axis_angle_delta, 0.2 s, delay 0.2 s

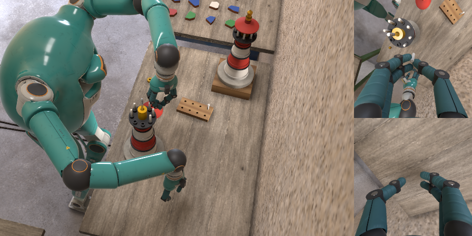R 530 -307 133, 0 0 -100, 37 93 0, 30, tips 0 -24 145, 12 23 146, -12 23 147. L 435 -115 390, -7 1 -100, 87 50 -5, 0, tips 0 8 146, 12 -11 147, -12 -6 146. Base. Camera 633 -941 1504, -10 57 -82, 97 23 4

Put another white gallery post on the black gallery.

right position: 0.0 0.0 0.0; gripper: 2.9; thumb: 0.0 0.0 0.0; index: 0.0 0.0 0.0; middle: 0.0 0.0 0.0
left position: -7.5 -2.2 -3.5; rotation: -0.47 0.87 -0.12 0.3; thumb: 0.0 -0.3 -0.1; index: 0.0 0.4 -0.2; middle: 0.0 0.0 0.0
base: 0.0 0.0 0.0
